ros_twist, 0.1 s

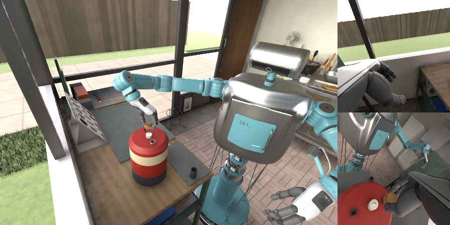R 466 -416 368, 0 0 -100, -8 100 0, 25, tips 16 26 124, 21 67 125, 4 65 125. L 564 104 358, -10 -54 -83, -98 18 0, 50, tips 15 -14 124, 21 -79 125, 4 -79 126. Base. Camera 949 -43 832, -73 -41 -55, -51 86 5

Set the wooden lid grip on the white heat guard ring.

right_twist: {linear: {x: 0.000, y: 0.000, z: 0.000}, angular: {x: 0.00, y: 0.00, z: 0.00}}
right_gripper: {position: 0.010}
right_thumb: {thumb_x: 0.000, thumb_y: 0.000, thumb_z: 0.000}
right_index: {index_x: 0.000, index_y: 0.000, index_z: 0.000}
right_middle: {middle_x: 0.000, middle_y: 0.000, middle_z: 0.000}
left_twist: {linear: {x: 0.000, y: 0.000, z: 0.000}, angular: {x: 0.00, y: 0.00, z: 0.00}}
left_gripper: {position: 0.050}
left_thumb: {thumb_x: 0.000, thumb_y: 0.000, thumb_z: 0.000}
left_index: {index_x: 0.000, index_y: 0.000, index_z: 0.000}
left_middle: {middle_x: 0.000, middle_y: 0.000, middle_z: 0.000}
cmd_vel: {linear: {x: -0.003, y: -0.008}, angular: {z: -0.01}}
